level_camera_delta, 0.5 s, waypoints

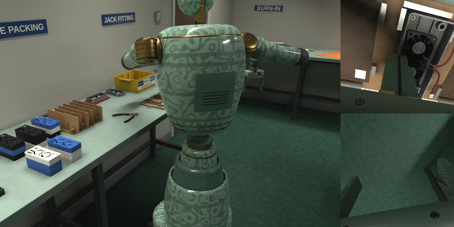R 518 542 1703, 0 100 0, -96 0 -27, 110. L -10 573 1735, 0 100 0, 49 0 87, 1. Base. Camera 607, 0 38 92, 100 0 0

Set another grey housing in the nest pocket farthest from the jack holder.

R500500500501500500500 L500496499500500500512 B500500500
